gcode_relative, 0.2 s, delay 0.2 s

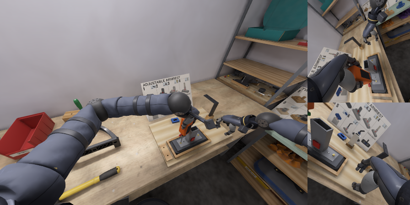R 538 -350 119, 0 0 -100, 87 50 0, 38, tips 15 20 124, 24 73 126, 6 74 125, -10 40 66, -21 39 60. L 456 -117 235, 0 -1 -100, -77 64 -1, 35, tips 6 -20 124, 22 -69 125, 6 -72 125, -11 -74 122, -28 -67 109. Base. Head 7 41. Camera 135 10 645, 75 10 -66, 13 -99 0

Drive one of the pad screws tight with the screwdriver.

T1 G91 G1 X0.0 Y0.0 Z0.0 A0.0 B0.0 C0.0 S37.8
T2 G91 G1 X0.7 Y-0.3 Z3.5 A-0.4 B-0.1 C2.1 S19.6
T2 M100 (thumb) 3.5 -0.9 0.5
T2 M100 (index) -0.3 -1.4 1.4
